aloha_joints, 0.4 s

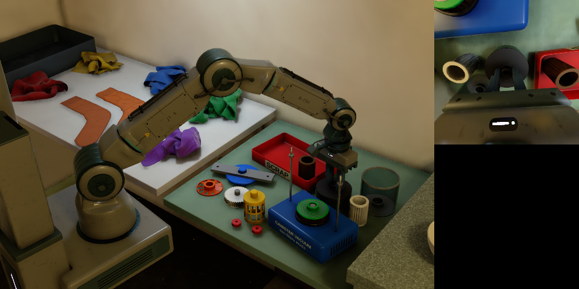R joints 24 51 -6 73 5 56 -27, 618 -302 844, 0 0 -100, 7 100 0, 25. Torso joints 470. Base. Camera -426 -1059 1792, 54 65 -54, 75 -66 -5
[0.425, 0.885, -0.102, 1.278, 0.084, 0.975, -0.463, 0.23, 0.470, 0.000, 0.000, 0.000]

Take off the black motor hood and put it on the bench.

[0.425, 0.896, -0.101, 1.280, 0.084, 0.962, -0.464, 0.18, 0.470, 0.000, 0.000, 0.000]
